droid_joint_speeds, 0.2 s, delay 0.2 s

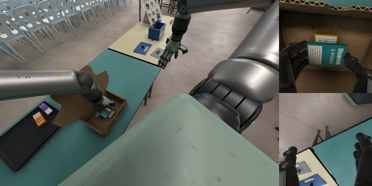R joints -7 119 -5 107 -69 24 22, 405 -537 193, 0 0 -100, 0 100 0, 126, tips 0 -75 145, 23 74 147, 0 74 147, -23 74 147. L joints 107 2 -122 107 -56 7 126, 423 -16 38, 0 1 -100, -41 91 1, 77, tips 0 50 145, 23 -46 146, 0 -46 147, -23 -45 147. Torso joints 663. Base. Head -38 57. Camera 109 -46 616, 42 -33 -84, -62 -79 0

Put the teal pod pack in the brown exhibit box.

[0.00, 0.00, 0.00, 0.00, 0.00, 0.00, 0.00, 0.00, 0.000, 0.000, 0.000, 0.000, 0.000, 0.000, 0.000, 0.000, 0.000, 0.000, 0.000, 0.000, 0.01, 0.00, 0.01, 0.00, -0.01, 0.01, 0.00, 0.38, 0.000, 0.087, 0.005, 0.000, -0.050, 0.000, 0.000, -0.050, 0.000, 0.000, -0.050, 0.000, 0.000, 0.000, 0.000, 0.00, 0.00, 0.00]
